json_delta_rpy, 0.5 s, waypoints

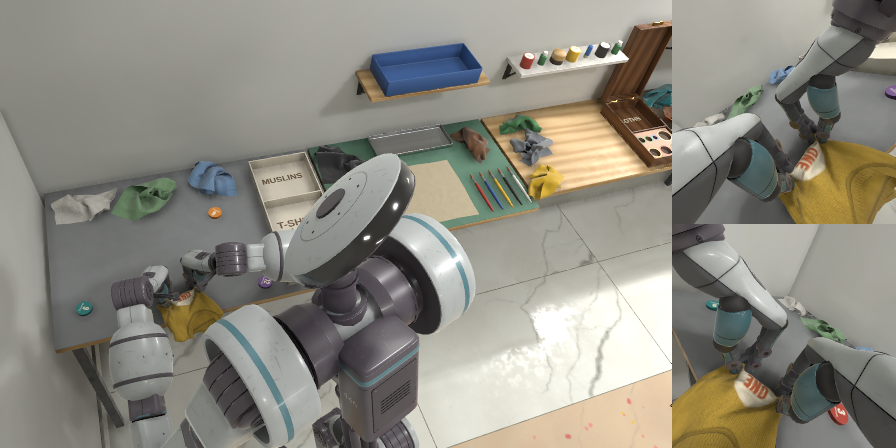R 579 56 27, -1 11 -99, 99 15 1, 0, tips 20 48 154, 30 65 155, 5 63 154. L 587 149 28, -7 -10 -99, -86 51 1, 0, tips 22 -44 154, 31 -63 155, 6 -60 154. Base. Camera -303 412 1531, 43 -44 -78, -61 -79 10

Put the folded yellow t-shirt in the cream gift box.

{"right": {"position": {"x": 54.7, "y": -27.5, "z": 103.9}, "rotation": {"roll": -0.3, "pitch": -0.5, "yaw": -1.1}, "thumb": {"thumb_x": 4.8, "thumb_y": 33.7, "thumb_z": -14.5}, "index": {"index_x": -2.0, "index_y": -22.8, "index_z": -10.1}, "middle": {"middle_x": 1.1, "middle_y": -9.0, "middle_z": -4.8}}, "left": {"position": {"x": 68.0, "y": -26.9, "z": 101.6}, "rotation": {"roll": -0.2, "pitch": -0.4, "yaw": -1.0}, "thumb": {"thumb_x": 2.8, "thumb_y": -34.5, "thumb_z": -14.5}, "index": {"index_x": -3.0, "index_y": 21.3, "index_z": -10.5}, "middle": {"middle_x": 0.2, "middle_y": 9.8, "middle_z": -5.7}}}
